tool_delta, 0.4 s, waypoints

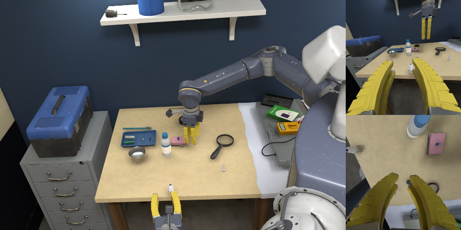R 15 918 1099, 0 100 1, 28 0 96, 27. L -103 945 807, -12 1 99, 99 0 12, 47. Camera 1054, -4 58 81, 100 8 0

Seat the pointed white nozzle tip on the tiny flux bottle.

R456492510500500404499 L500501500500501500499
